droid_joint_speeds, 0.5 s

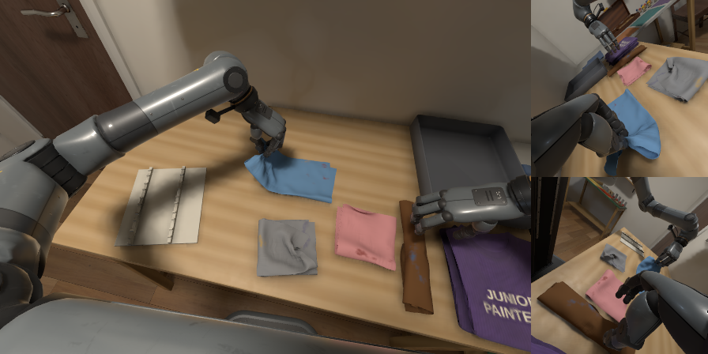R joints -22 69 19 131 105 -80 -59, 364 -316 111, 1 -1 -100, 10 99 -1, 60, tips 17 9 124, 27 84 125, 6 85 125, -16 85 121. L joints 48 47 -45 103 89 -75 -41, 535 66 102, 1 6 -100, 9 99 6, 0, tips 15 -36 125, 24 -49 124, 6 -49 125, -13 -48 121. Torso joints 596. Base. Head 8 55. Camera 121 10 580, 57 8 -82, 14 -99 0

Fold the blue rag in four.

[0.00, 0.00, 0.00, 0.00, 0.00, 0.00, 0.00, 0.38, 0.000, 0.000, 0.000, 0.000, 0.000, 0.000, 0.000, 0.000, 0.000, 0.000, 0.000, 0.000, 0.23, -0.21, -0.27, -0.05, -0.29, -0.14, 0.34, 1.00, 0.000, 0.000, 0.000, 0.000, 0.000, 0.000, 0.000, 0.000, 0.000, 0.000, 0.000, 0.000, 0.000, 0.000, 0.000, 0.000, 0.00, 0.00]
